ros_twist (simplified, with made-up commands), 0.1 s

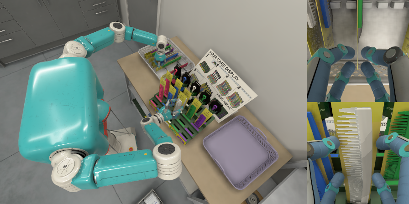R 526 -20 205, 90 42 -14, 20 -67 -71, 62, tips 0 -38 123, 38 0 123, 0 37 123, -37 0 123. L 541 416 72, 0 -1 -100, 91 -42 1, 16, tips 0 15 123, 15 0 123, 0 -14 123, -15 0 123. Base. Camera 276 -353 981, 14 44 -89, 97 -23 4

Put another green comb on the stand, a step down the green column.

right_twist: {linear: {x: -0.002, y: -0.005, z: -0.024}, angular: {x: 0.00, y: 0.00, z: 0.00}}
right_gripper: {position: 0.047}
right_thumb: {thumb_x: 0.000, thumb_y: 0.000, thumb_z: 0.000}
right_index: {index_x: 0.000, index_y: 0.000, index_z: 0.000}
right_middle: {middle_x: 0.000, middle_y: 0.000, middle_z: 0.000}
right_ring: {ring_x: 0.000, ring_y: 0.000, ring_z: 0.000}
left_twist: {linear: {x: -0.003, y: 0.004, z: -0.022}, angular: {x: 0.00, y: 0.00, z: 0.00}}
left_gripper: {position: 0.016}
left_thumb: {thumb_x: 0.000, thumb_y: 0.000, thumb_z: 0.000}
left_index: {index_x: 0.000, index_y: 0.000, index_z: 0.000}
left_middle: {middle_x: 0.000, middle_y: 0.000, middle_z: 0.000}
left_ring: {ring_x: 0.000, ring_y: 0.000, ring_z: 0.000}
cmd_vel: {linear: {x: 0.000, y: 0.000}, angular: {z: 0.00}}
